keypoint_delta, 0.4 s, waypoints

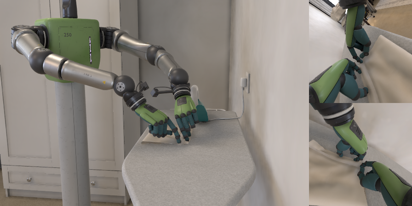R 16 331 1082, 11 99 9, 87 -5 -49, 0, tips 33 78 94, 28 109 121, 6 40 64, -10 37 59, -22 38 54. L 111 324 1119, 28 96 -7, 18 2 98, 29, tips 15 -16 124, 15 -77 125, 6 -44 74, -9 -40 66, -21 -39 59. Camera 1219, 0 18 98, 100 1 0

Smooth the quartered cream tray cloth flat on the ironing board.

R504499500500501499500501499t500500500i501501500m500499501r500500500l500500500 L500502501499500496501500504t500499500i500501500m500500500r500500499l499500500
